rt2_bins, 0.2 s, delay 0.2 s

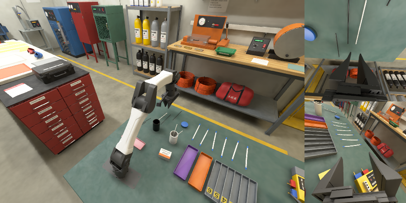R 311 -364 114, 66 69 -30, 71 -43 56, 75. L 526 272 75, 21 -6 -98, 27 96 0, 24. Camera -86 42 656, 67 38 -64, 49 -87 0

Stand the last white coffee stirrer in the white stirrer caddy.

0 128 128 128 128 128 128 0 128 128 111 128 129 128 175
